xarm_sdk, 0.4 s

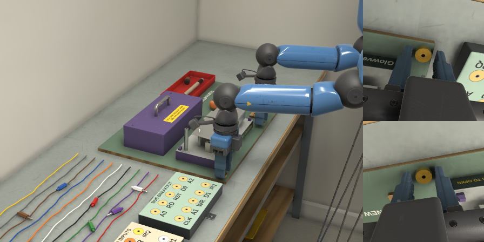R 362 -229 36, 0 0 -100, 50 87 0, 34. L 538 85 37, -1 0 -100, 50 87 0, 34. Base. Camera 788 1435 873, -9 -89 -45, -100 8 2
right.set_servo_cartesian([361.8, -228.8, 36.5, 179.9, 0.1, 150.2])
right.set_gripper_position(309)
left.set_servo_cartesian([538.0, 85.1, 37.4, -179.7, -0.2, 150.3])
left.set_gripper_position(304)
base.move(0.0, 0.0, 0.0)

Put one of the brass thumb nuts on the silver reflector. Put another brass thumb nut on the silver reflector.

right.set_servo_cartesian([362.0, -228.8, 29.2, 179.9, 0.3, 150.1])
left.set_servo_cartesian([537.9, 85.0, 28.9, -180.0, -0.2, 150.3])
base.move(0.1, 0.0, 0.0)
